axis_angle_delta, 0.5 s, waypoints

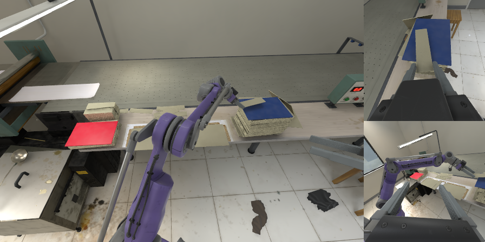R 420 -55 465, -9 97 -23, 91 -1 -41, 80. L 737 251 227, 64 -38 -67, -51 -86 0, 45. Camera 18 52 803, 51 45 -73, 66 -75 0

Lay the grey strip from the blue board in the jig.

right position: 0.0 0.0 0.0; rotation: -0.65 -0.21 -0.73 0.1
left position: -16.6 7.5 -2.3; rotation: 0.00 0.01 1.00 35.0; gripper: 3.5
